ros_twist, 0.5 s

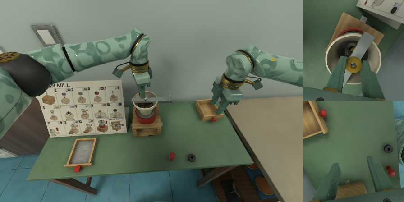R 442 -305 1040, -1 1 -100, -100 3 1, 46. L 519 9 1068, -1 0 -100, 97 24 -1, 24. Base. Camera 125 -6 1438, 68 -5 -73, -7 -100 0

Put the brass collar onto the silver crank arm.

right_twist: {linear: {x: 0.000, y: 0.000, z: 0.000}, angular: {x: 0.00, y: 0.00, z: 0.00}}
right_gripper: {position: 0.046}
left_twist: {linear: {x: 0.008, y: -0.017, z: -0.011}, angular: {x: 0.00, y: 0.00, z: 0.00}}
left_gripper: {position: 0.015}
cmd_vel: {linear: {x: 0.000, y: 0.000}, angular: {z: 0.000}}
